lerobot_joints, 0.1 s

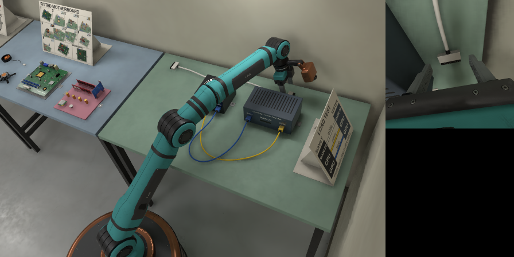R joints -3 42 48 -14 84 68, 1068 -6 55, 11 -23 -97, 90 43 0, 75. Base. Camera 200 -759 1227, 27 57 -78, 80 -58 -15
{"j1.pos": -2.6, "j2.pos": 41.9, "j3.pos": 48.0, "j4.pos": -13.8, "j5.pos": 84.2, "j6.pos": 68.0, "grip.pos": 69, "forward.pos": 0.0, "left.pos": 0.0, "turn_left.pos": 0.0}

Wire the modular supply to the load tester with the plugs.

{"j1.pos": -2.6, "j2.pos": 41.8, "j3.pos": 48.5, "j4.pos": -13.8, "j5.pos": 83.7, "j6.pos": 68.0, "grip.pos": 69, "forward.pos": 0.0, "left.pos": 0.0, "turn_left.pos": 0.0}
